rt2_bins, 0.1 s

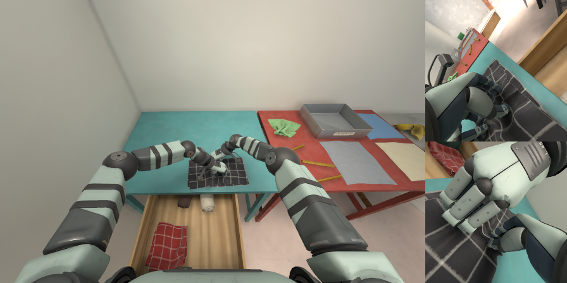R 574 -20 814, 1 1 -100, -10 99 0, 0, tips 12 31 106, 17 45 106, 3 42 106, -10 39 102. L 493 -33 830, 1 1 -100, -7 100 1, 32, tips 13 -17 104, 18 -62 105, 3 -62 105, -10 -62 102. Base. Head 0 48. Camera 134 0 1501, 67 0 -75, 0 -100 0

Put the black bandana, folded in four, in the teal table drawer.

0 128 128 128 128 128 128 255 128 128 128 128 128 128 128 128 128 128 128 128 124 129 129 127 128 130 154 128 128 128 128 128 128 128 128 128 128 128 128 128 128 128 128 128
